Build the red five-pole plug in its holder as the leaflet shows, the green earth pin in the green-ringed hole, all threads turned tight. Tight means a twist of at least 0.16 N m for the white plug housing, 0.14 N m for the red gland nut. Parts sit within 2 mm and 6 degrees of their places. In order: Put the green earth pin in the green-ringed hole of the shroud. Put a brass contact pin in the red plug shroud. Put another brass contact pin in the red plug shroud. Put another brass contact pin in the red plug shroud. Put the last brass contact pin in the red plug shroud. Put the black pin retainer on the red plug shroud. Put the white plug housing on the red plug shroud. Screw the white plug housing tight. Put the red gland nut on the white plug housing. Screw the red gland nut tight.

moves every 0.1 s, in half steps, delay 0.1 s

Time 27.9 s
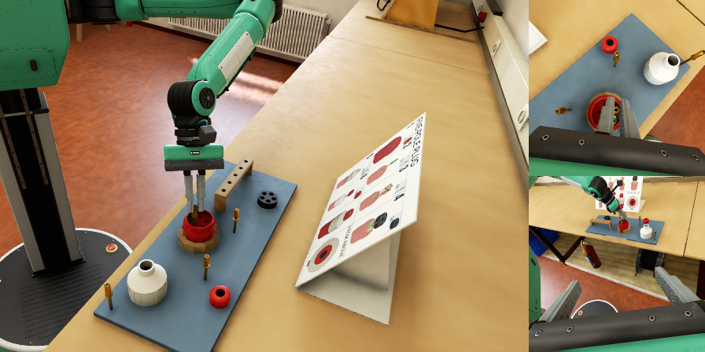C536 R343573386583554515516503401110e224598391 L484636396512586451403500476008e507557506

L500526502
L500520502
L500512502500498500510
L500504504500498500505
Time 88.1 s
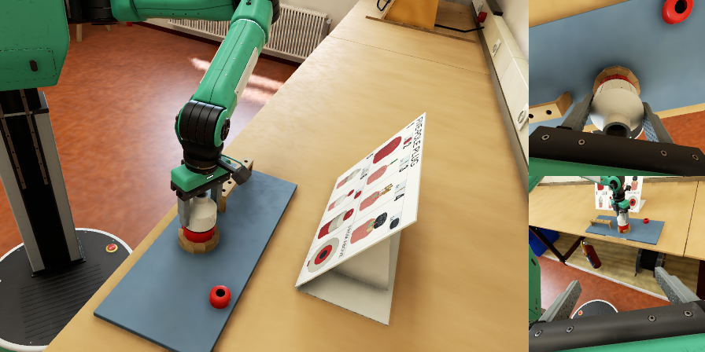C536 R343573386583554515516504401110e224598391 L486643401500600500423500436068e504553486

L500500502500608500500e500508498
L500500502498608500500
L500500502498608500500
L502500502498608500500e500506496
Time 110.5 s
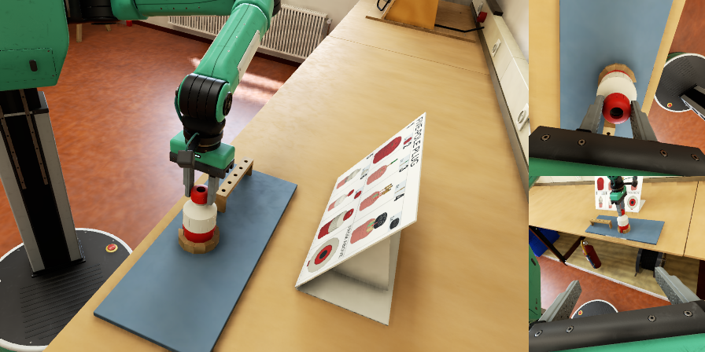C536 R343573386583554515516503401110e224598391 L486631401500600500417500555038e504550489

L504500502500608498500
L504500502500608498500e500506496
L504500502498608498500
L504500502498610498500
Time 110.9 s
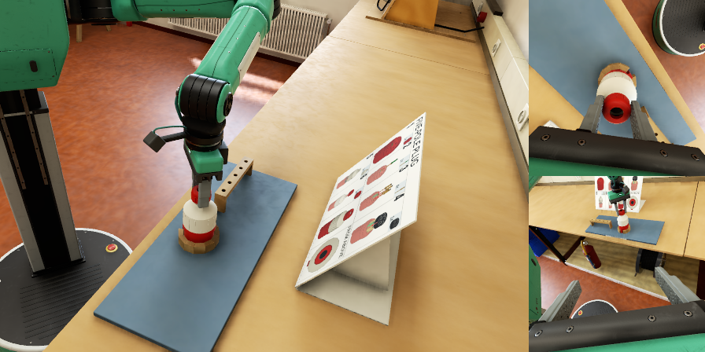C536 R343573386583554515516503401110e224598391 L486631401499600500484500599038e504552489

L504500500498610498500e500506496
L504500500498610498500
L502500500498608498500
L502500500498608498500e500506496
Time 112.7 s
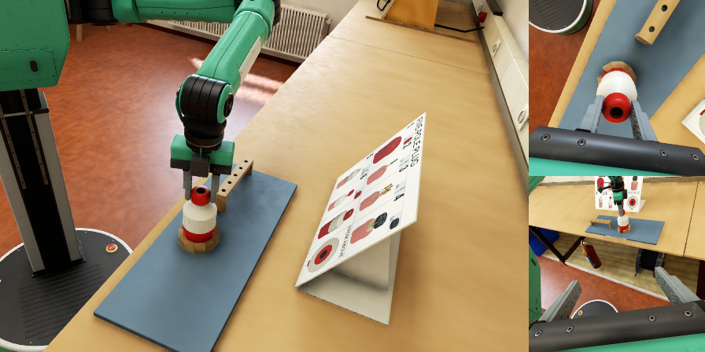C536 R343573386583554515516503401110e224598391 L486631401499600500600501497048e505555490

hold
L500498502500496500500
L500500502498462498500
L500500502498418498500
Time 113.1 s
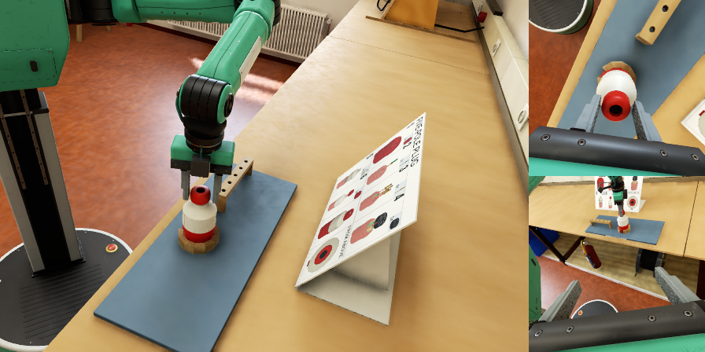C536 R343573386583554515516504401110e224598391 L486631400500600500600500502047e505555490

L500498504500396500500e498494496
L500498502500392502500
L500498502500392502500
L500498504500392500500e498492498
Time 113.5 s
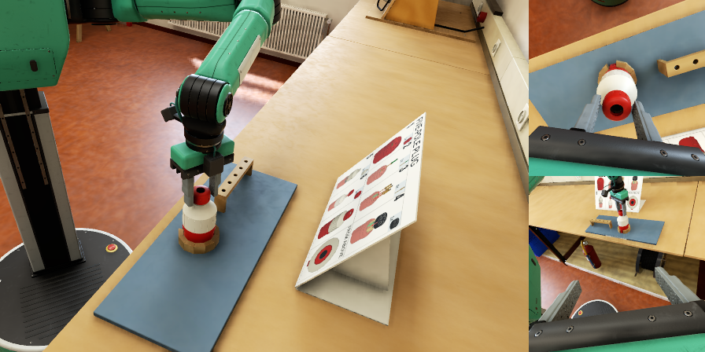C536 R343573386583554515516504401110e224598391 L486631401500600500569500572047e505555490

L500498502500392500500
L498498502500392500500e496490494
L498498502500390500500
L500496502498392500500
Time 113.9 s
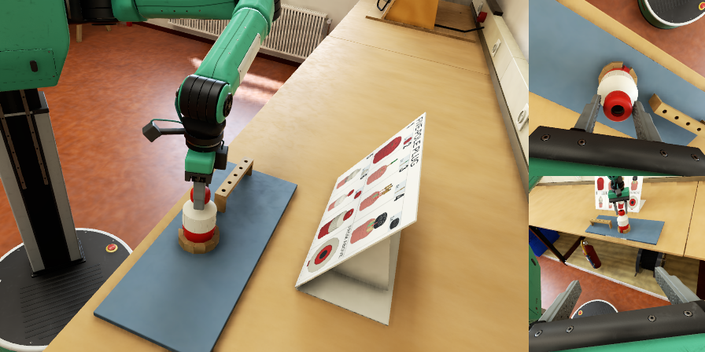C536 R343573386583554515516503401110e224598391 L486631401501600500482500598047e504552489

L500498504498392500500e498492498
L500498504500392502500
L498496502500392502500
L500498502500392500500e496490494
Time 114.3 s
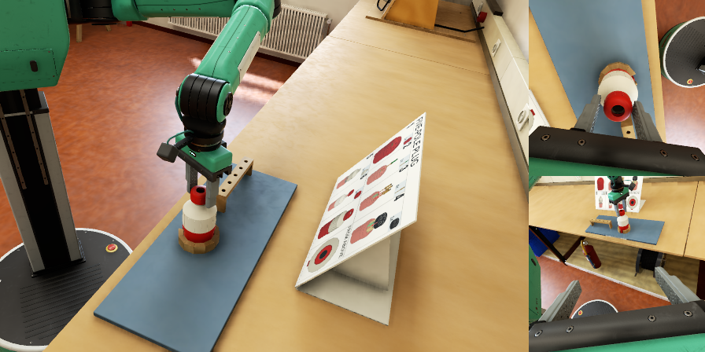C536 R343573386583554515516503401110e224598391 L486631401500600500421500562047e504551489

L500498502500390500500
L500498502500390500500
L500498504500392500500e496490494
L500498502500392500500
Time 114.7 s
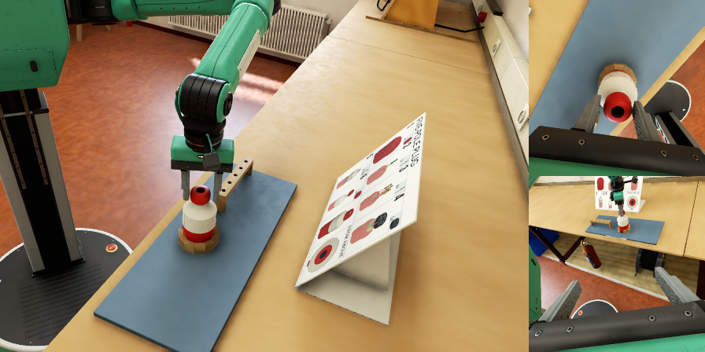C536 R343573386583554515516504401110e224598391 L486631401500600500402500483047e504550489

L498496502498392500500
L500498504500392500500e496488496
L500498504500390502500
L500498502500392500500
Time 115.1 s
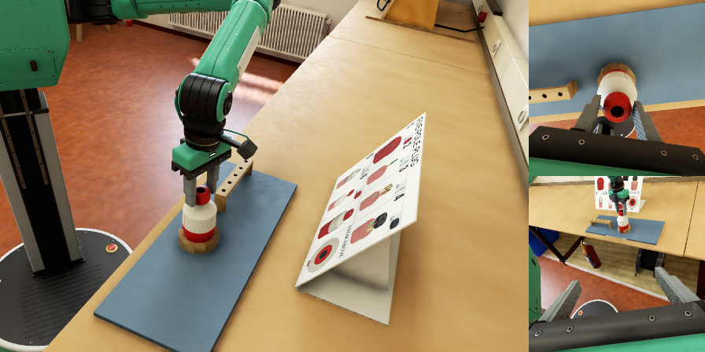C536 R343573386583554515516504401110e224598391 L486630401500600500447500415047e503547488

L500498502500392500500e494486494
L498496502500394500500e498500496
L498498502500428500500
hold
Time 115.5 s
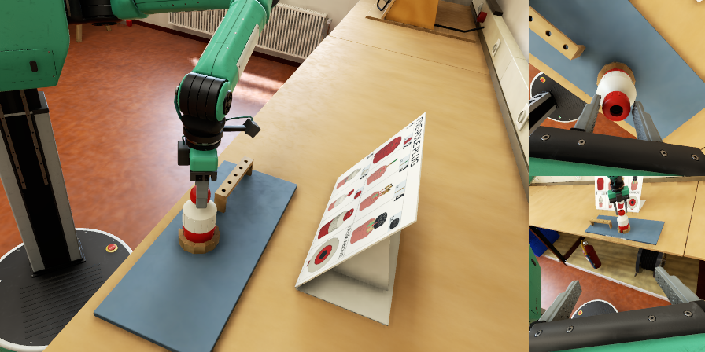C536 R343573386583554515516503401110e224598391 L486630401501600500526500403047e502546488

L500498502500496500500e502508498
L500498504500500500460
L500498504500500500460
L500498502500500500462
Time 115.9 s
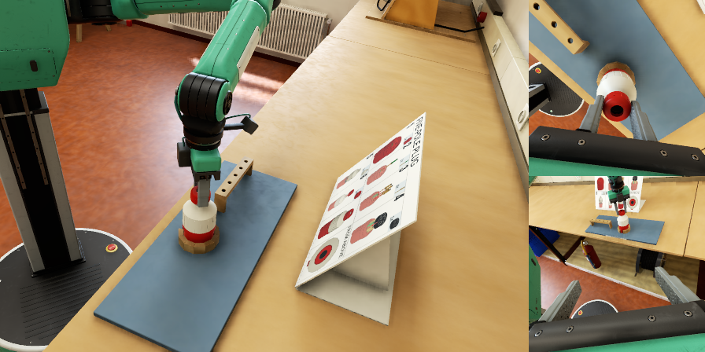C536 R343573386583554515516504401110e224598391 L486630401500600500528500404038e503547488

hold
L500498502500504500500
L500500502500538500500
L500500502500582500500
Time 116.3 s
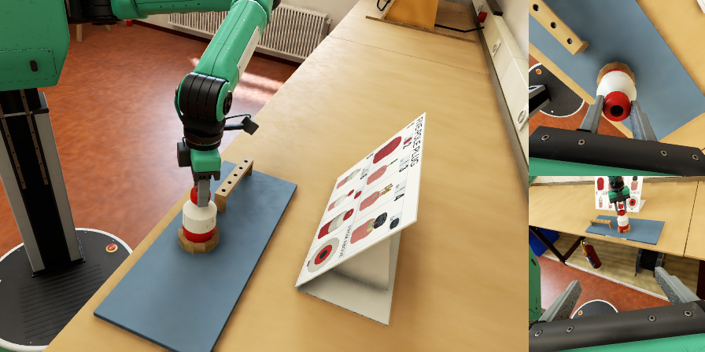C536 R343573386583554515516504401110e224598391 L486630401500600500523500403038e503547488

L500500502500604500500
L500500502500606500500e502510500
L500500504498608498500
L500500504498610498500e500506496
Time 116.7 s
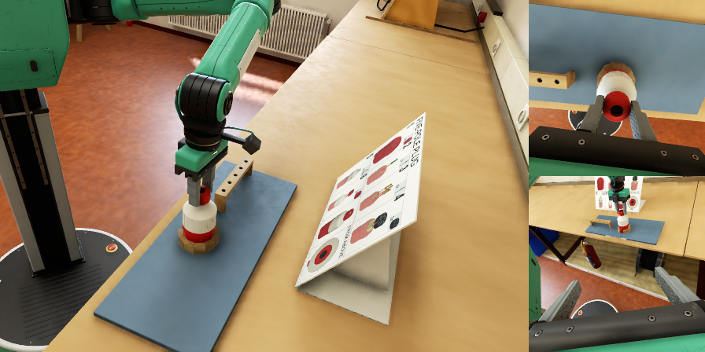C536 R343573386583554515516503401110e224598391 L486630401500600500439500420038e504550489

L502500502500610498500
L502500502500608498500
L502500502500608498500
L502500502500610498500e500504498
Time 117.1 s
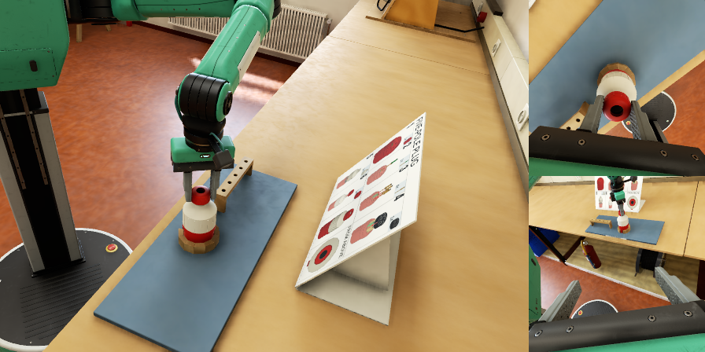C536 R343573386583554515516504401110e224598391 L486631401500600500402500482038e504551489

L502500502500610498500
L502500502500610498500
L502500502500608498500e500506496
L502500502498608498500
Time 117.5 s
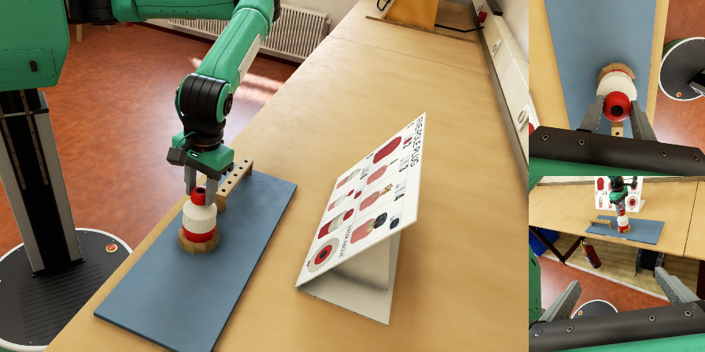C536 R343573386583554515516504401110e224598391 L486631401500600500428499569038e504553489

L502500502498608498500
L502500502498608498500e500504498
L502500502498608498500
L502500502498608498500
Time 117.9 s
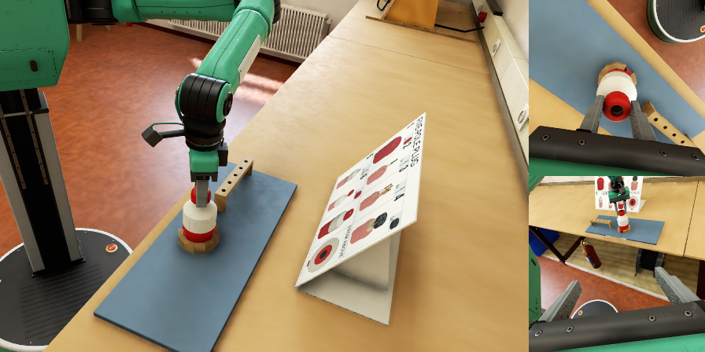C536 R343573386583554515516503401110e224598391 L486631401500600500502500600038e505555490

L502500502498610498500e500506498
L502500500498610500500
L500500500500608500500
L500500502498608498500e500502498
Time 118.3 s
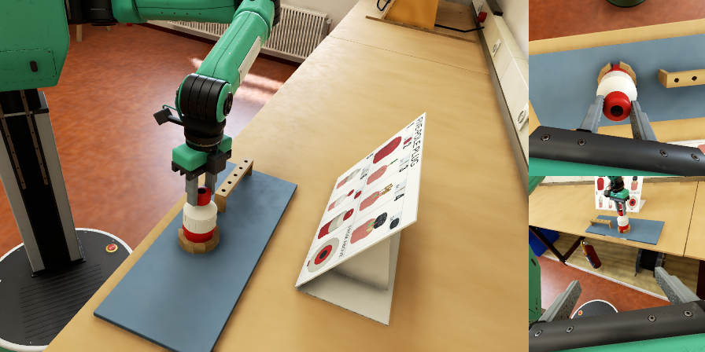C536 R343573386583554515516503401110e224598391 L486631401500600500569500572038e505556490

L500500502498608498500
L500500502500606500500
L500500502500572500500
L500500502500526500500
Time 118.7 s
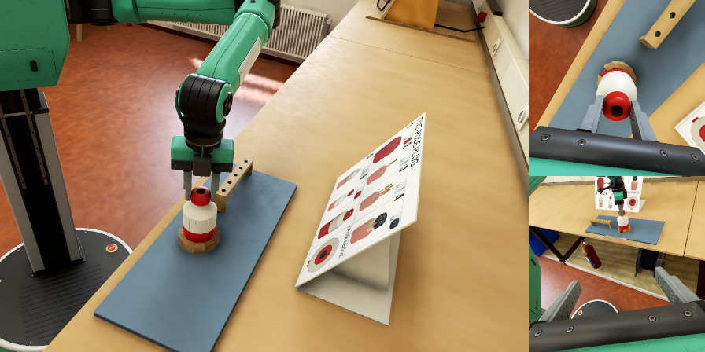C536 R343573386583554515516504401110e224598391 L486631401500600500600500499038e505558490

hold
hold
L500500502500500500510
L500500502500500500509
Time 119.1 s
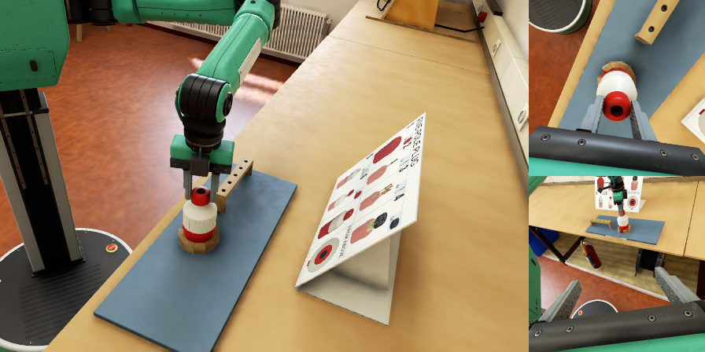C536 R343573386583554515516503401110e224598391 L486631401500600500600500497039e505558490

hold
hold
L500496502500484500500
L500496502500440500500e498494496
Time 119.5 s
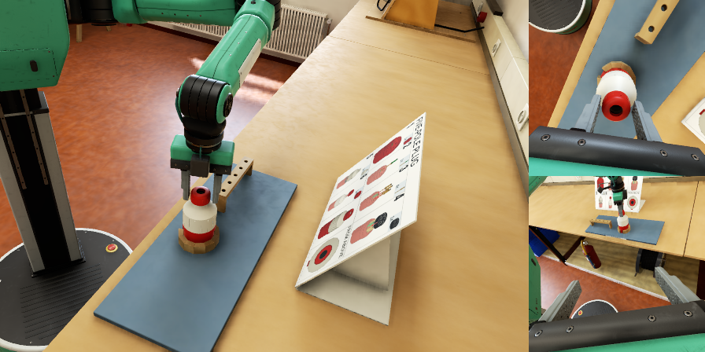C536 R343573386583554515516503401110e224598391 L486631401500600500600500499047e505558490

L500498502500404500500
L498500502500392500500
L500500502500392500500e498490498
L500498504498392500500
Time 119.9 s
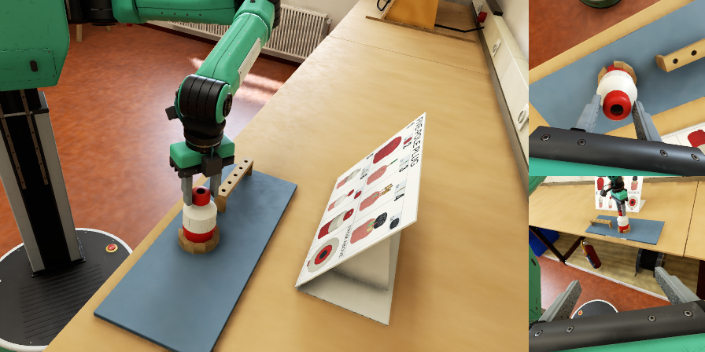C536 R343573386583554515516504401110e224598391 L486631401500600500577500564047e505557490

L500496504500392500500
L500498502500392502500
L500498502498392502500e498492498
L500498504500390500500
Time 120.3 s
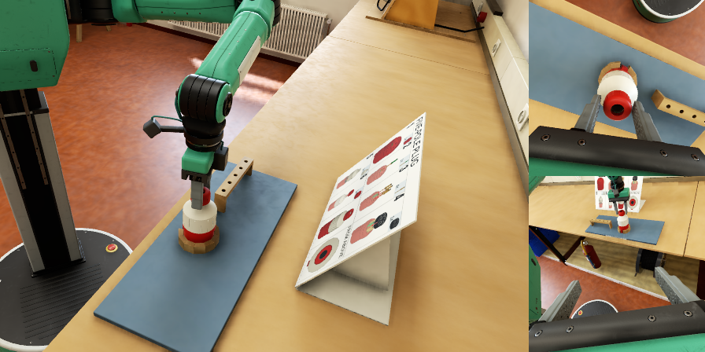C536 R343573386583554515516504401110e224598391 L486631401500600500494500600047e505555490

L498498502500390500500
L498500502500392500500e498494496
L500498502500392502500
L500498502498390502500
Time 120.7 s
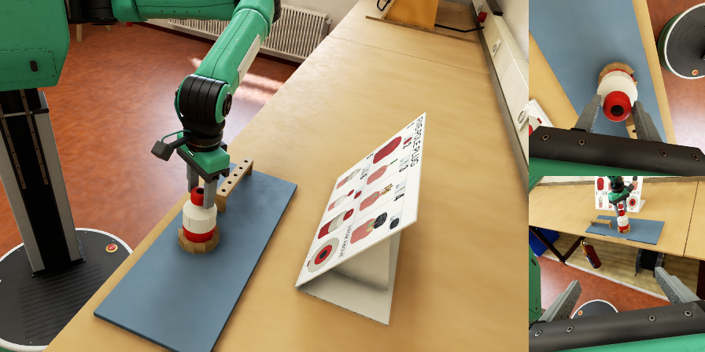C536 R343573386583554515516504401110e224598391 L486631401500600500422500562047e505553489

L500498504500392500500e496490494
L500498504500392500500
L500498502500392500500
L498498502500392500500
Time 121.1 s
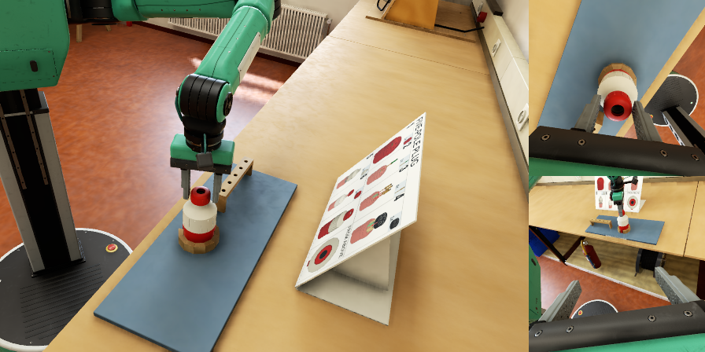C536 R343573386583554515516503401110e224598391 L486631401500600500400500495047e504552489

L500498502500392500500e496490494
L500498502500392500500
L500498502500392500500
L500500502500390500500e496490494
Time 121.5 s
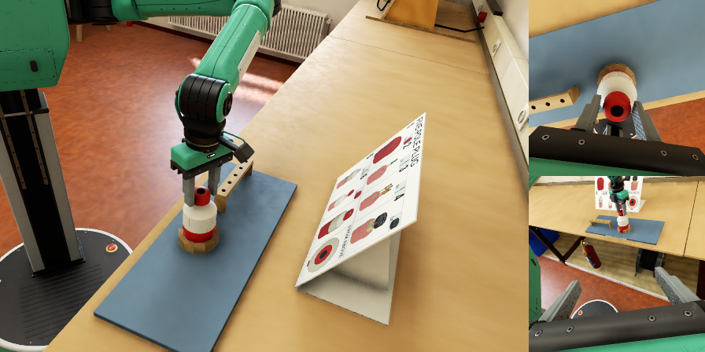C536 R343573386583554515516504401110e224598391 L486631401500600500445500416047e504550489

L500498502500392500500
L498496502500392500500
L498498504498408500500e496490496
L500500504498452500500
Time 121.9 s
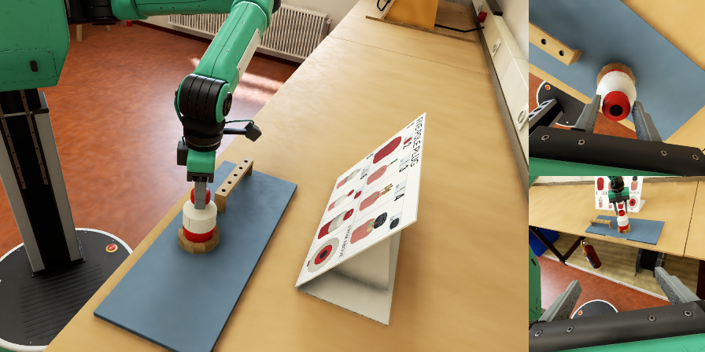C536 R343573386583554515516504401110e224598391 L486631401501600500514500401047e503548488

hold
hold
L500498502500500500460
L500498502500500500460
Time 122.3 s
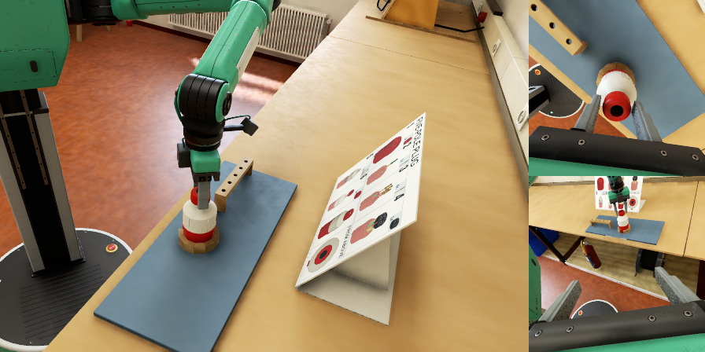C536 R343573386583554515516503401110e224598391 L486631401501600500526499404047e503547488

L500498502500500500460
L500498502500500500490
L500498502500518500490
L500500502500560500490
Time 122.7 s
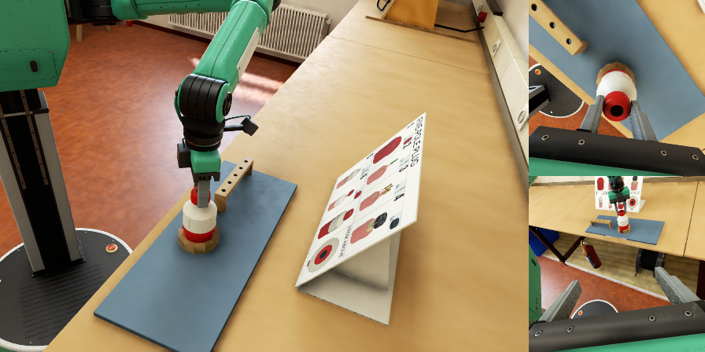C536 R343573386583554515516503401110e224598391 L486631401501600500525500403038e503547488

L500500502500596500500
L500500502500608500500e502508498
L500500504500608500500
L500500502500608498500
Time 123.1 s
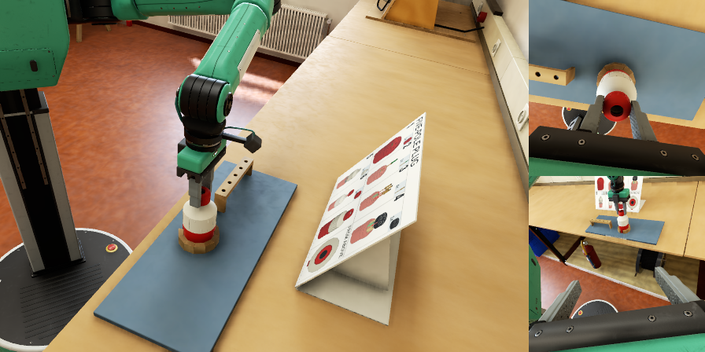C536 R343573386583554515516504401110e224598391 L486631401500600500456500410038e504549489

L500500502500610498500
L500500502500608498500e500508496
L500500502500608498500
L502500502500610498500e500504498
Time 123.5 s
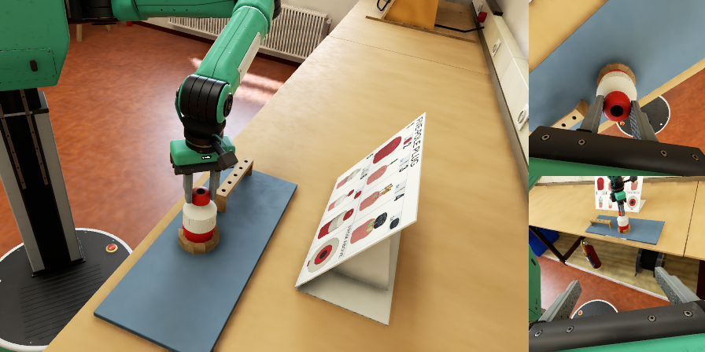C536 R343573386583554515516503401110e224598391 L486631401500600500401500483038e504552489

L502500502498610498500
L502500502498608498500
L502500502498608498500e500504498
L502500502498610498500
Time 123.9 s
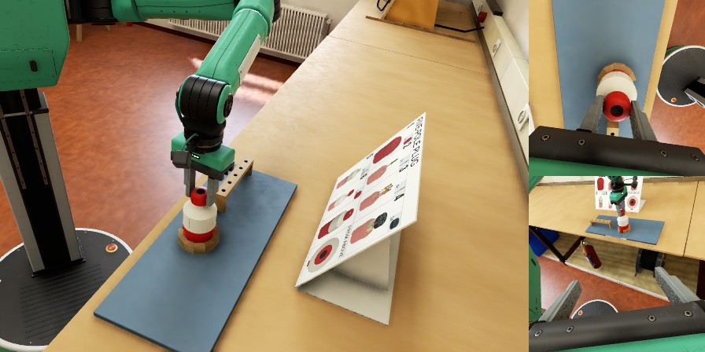C536 R343573386583554515516503401110e224598391 L486631401499600500421499562038e504553489

L502500502498610498500
L502500502498608498500
L502500502498608498500e500502498
L502500502496610498500
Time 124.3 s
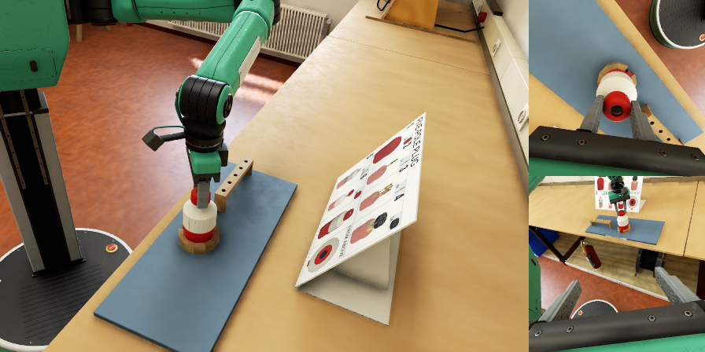C536 R343573386583554515516504401110e224598391 L486631401500600501493499600038e505555489

L502500500496610498500
L500500500498608500500e500506498
L500500500498608500500
L500500502498608500500
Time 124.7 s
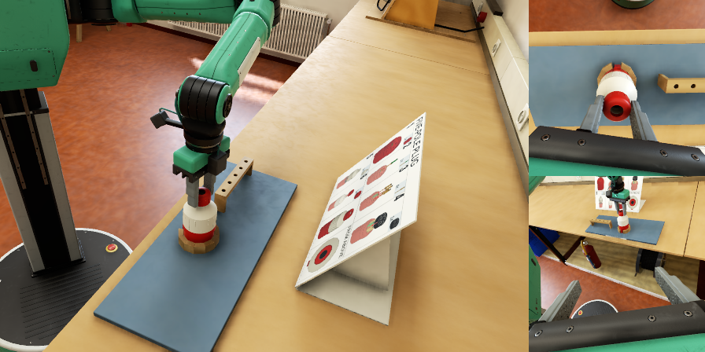C536 R343573386583554515516503401110e224598391 L486631401500600501562499578038e505556490

L500500502498608500500e500504498
L500500502498610500500
L500500500498592500500
L500500500500548500500
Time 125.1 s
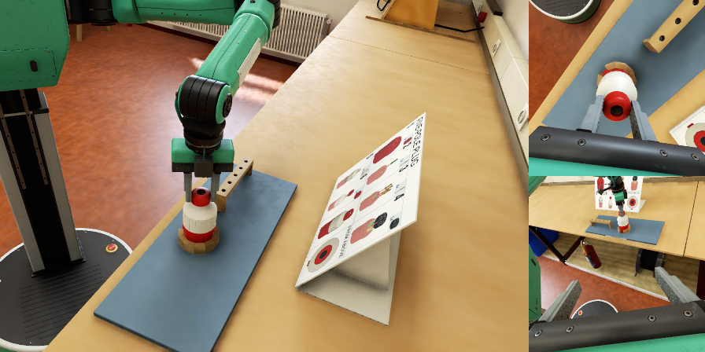C536 R343573386583554515516504401110e224598391 L486632401500600500600500508038e505557490

hold
L500500502498502500500
hold
hold
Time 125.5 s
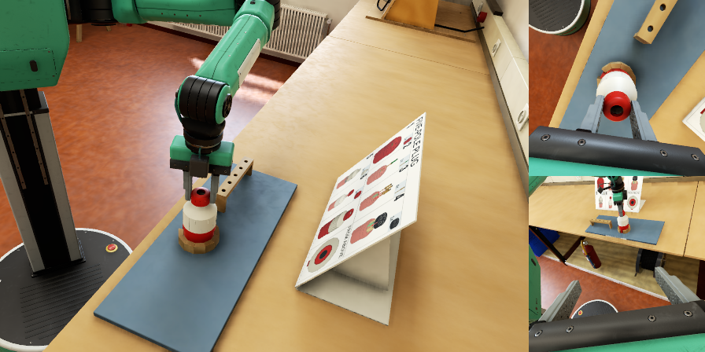C536 R343573386583554515516504401110e224598391 L486632401500600500600500495038e505558490

L500498500500500500510
L500498502500500500509
L500500502
hold
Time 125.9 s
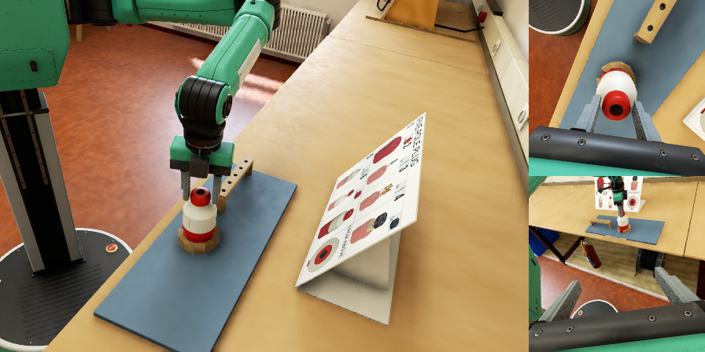C536 R343573386583554515516504401110e224598391 L486632401500600500600500495047e505558490

L498498504498482500500
L498498504498442500500e498494496
L500498502500410500500
L500498500500398502500
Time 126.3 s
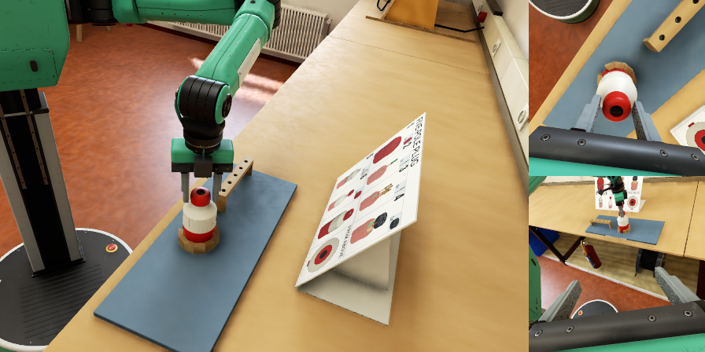C536 R343573386583554515516503401110e224598391 L486632401501600500594499534047e505557490

L500498502500396502500e498494496
L500498504500396500500
L500498504500396500500
L500498504500396500500
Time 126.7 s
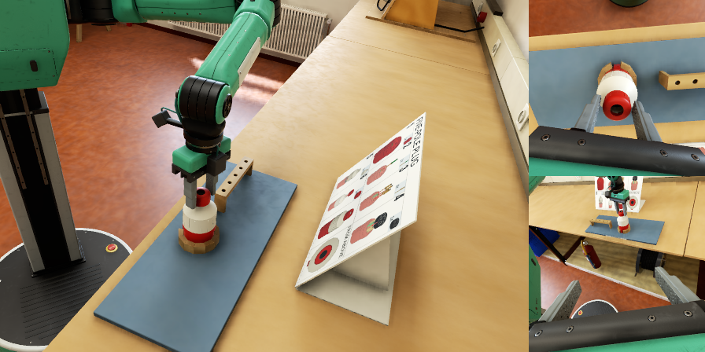C536 R343573386583554515516504401110e224598391 L486632401500600500541500591047e505556490

L500498502500396500500e498492498
L500498502498396500500
L500498502498398502500
L498498502500396502500e498494496
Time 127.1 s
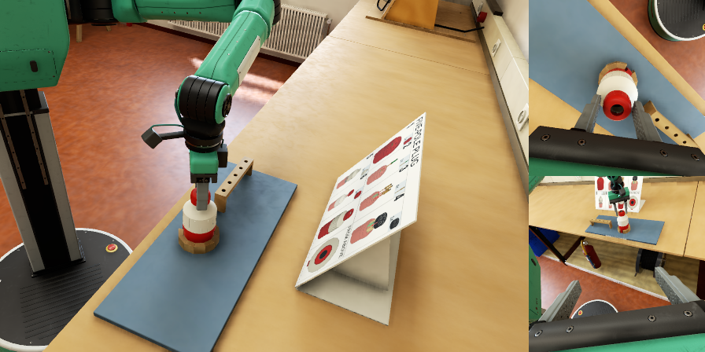C536 R343573386583554515516504401110e224598391 L486632401500600500464500593047e505555490

L500498502500394500500
L500498502500396500500
L498498502500398500500e498492498
L500498502500396500500
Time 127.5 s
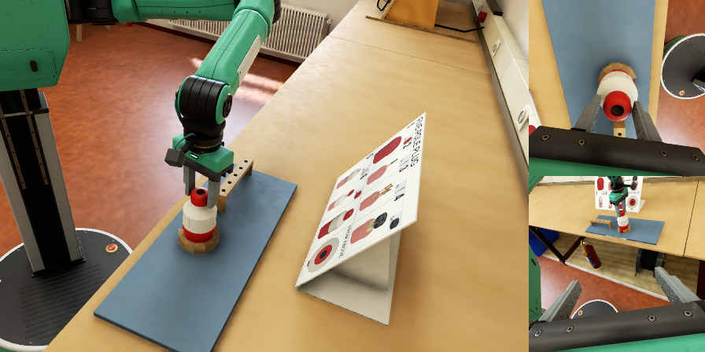C536 R343573386583554515516504401110e224598391 L486632401500600500408500539047e504553489

L500498502500396500500e496488494
L500498504498398500500
L498498502498398500500
L498500502500396502500
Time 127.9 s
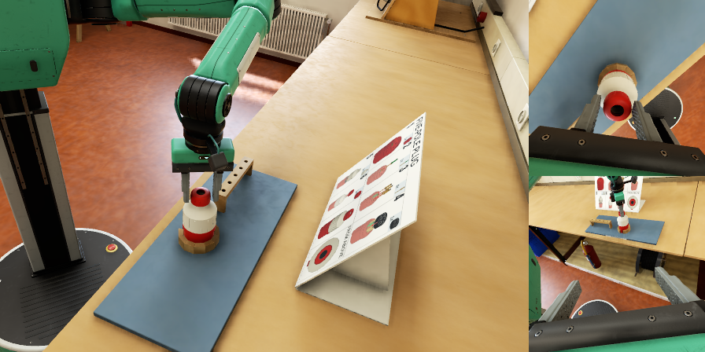C536 R343573386583554515516504401110e224598391 L486631401501600500408501461047e504552489

L500498502500396502500e496490494
L500498504500396500500
L500498502500396500500
L500498502500394500500
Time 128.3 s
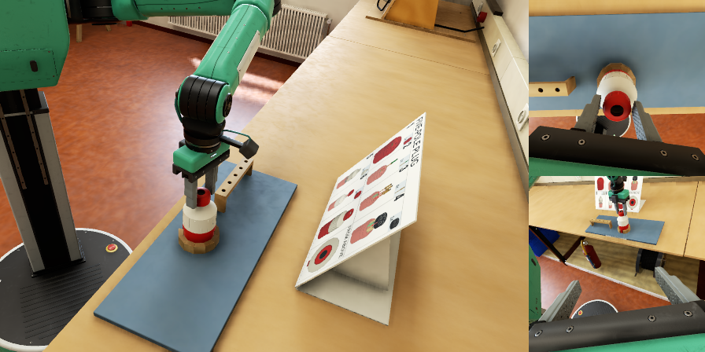C536 R343573386583554515516504401110e224598391 L486632401500600500464500407047e504550489

L500498502500412500500e496490494
L500498504500454500500
hold
hold
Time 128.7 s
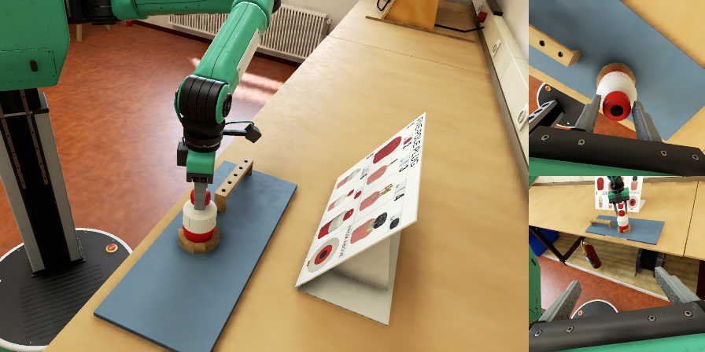C536 R343573386583554515516504401110e224598391 L486631401501600500504500400047e503548488

L500498502500500500460
L500498502500500500460
L498500502500500500460
L498500502500500500490
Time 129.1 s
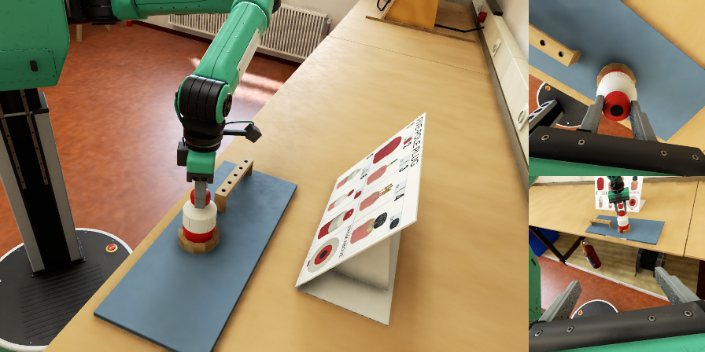C536 R343573386583554515516504401110e224598391 L486631401501600500504500400038e503548488

L498500502500516500490
L500500502500556500490
L500502504500586500500
L500502504500598500500e502508500
